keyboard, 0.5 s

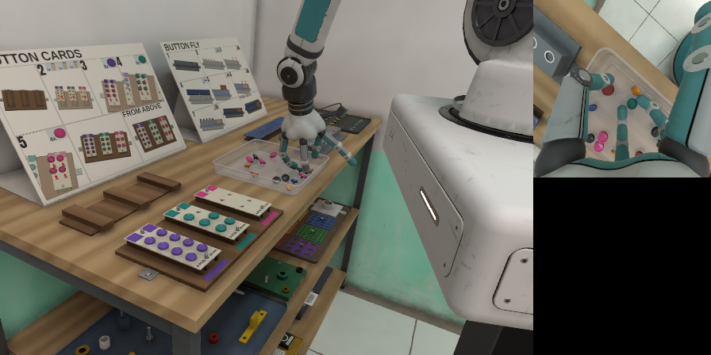R 133 364 934, 23 94 25, -63 34 -70, 49, tips 0 -33 146, 112 -36 129, 19 26 147, -19 27 147, -111 -36 131. Base. Camera 393, 3 41 91, 100 -8 0

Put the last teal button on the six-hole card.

> a4 f4 s4 x21 thumb 0 12 1 index 1 0 0 middle -7 -9 1 ring 5 -8 1
